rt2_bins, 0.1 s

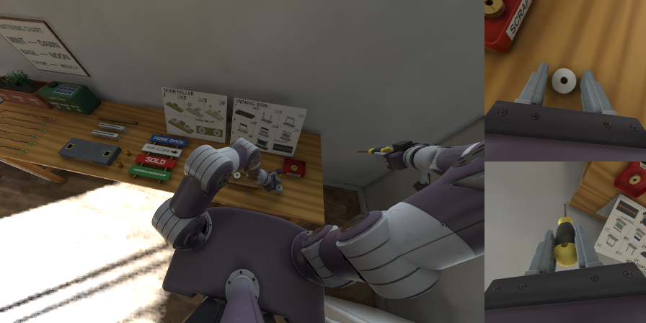R 433 -426 392, 64 -2 -77, -42 83 -36, 31. L 397 -124 21, 12 -70 -71, -99 -17 0, 50. Base. Camera 9 12 879, 51 11 -86, 20 -98 0

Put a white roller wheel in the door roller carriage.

0 128 128 128 128 128 128 197 128 128 128 128 127 130 129 128 128 128
